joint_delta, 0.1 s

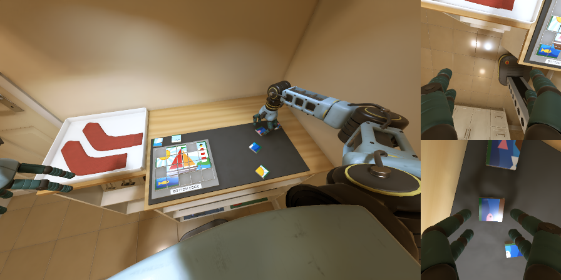R joints 53 67 -67 76 -100 76 -7, 475 -469 58, -1 1 -100, -97 -23 1, 57, tips 19 -37 131, 19 37 131, -19 37 132, -19 -37 131. L joints 94 85 -79 126 -81 102 -48, 362 330 283, 0 0 -100, 0 -100 0, 112, tips 19 66 131, 19 -66 131, -19 -66 131, -19 66 131. Torso joints 761. Base. Camera 120 -27 631, 54 -21 -82, -37 -93 0

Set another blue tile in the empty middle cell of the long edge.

R492488497468492481511501t500499500i500500500m500500500r500500500 L500500500501500500500500 B500500500
